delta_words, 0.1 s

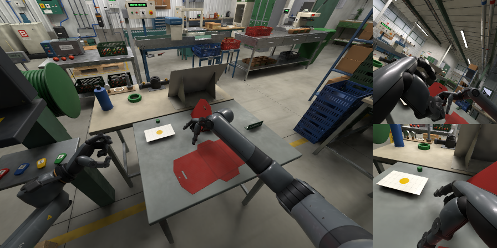R 19 528 505, -46 86 -21, -32 6 95, 71, tips 17 -13 122, 29 105 124, 6 44 75, -13 40 67. L -260 387 295, 98 12 18, 11 41 -90, 23, tips 17 -19 108, 26 -73 109, 6 -44 75, -13 -40 67. Base. Camera 1394, 0 67 75, 100 0 0

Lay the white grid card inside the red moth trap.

R left 47 up 3 away 19 tipaway 1 cw 1 tipright 1 open 1t500500500i500500500m500500500r500499500 L right 0t500500500i500500500m500500500r500500501 B500500500
